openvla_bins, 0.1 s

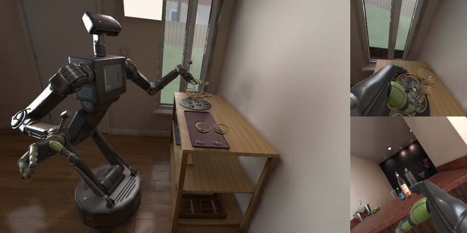R -347 134 480, 80 42 -43, -45 -7 -89, 96, tips 15 -12 123, 21 106 124, 4 106 125, -13 107 122, -28 104 102. L 182 -325 1521, 72 60 35, 9 42 -90, 80, tips 15 1 125, 21 -97 125, 3 -92 126, -12 -90 122, -28 -91 108. Base. Camera 1386, 9 -90 -42

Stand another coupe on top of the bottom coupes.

128 128 128 128 128 128 255 128 128 128 128 128 128 128 128 128 128 128 128 128 128 128 133 130 130 130 126 132 173 128 128 128 128 128 128 128 128 128 128 128 128 128 128 128 128 128 128
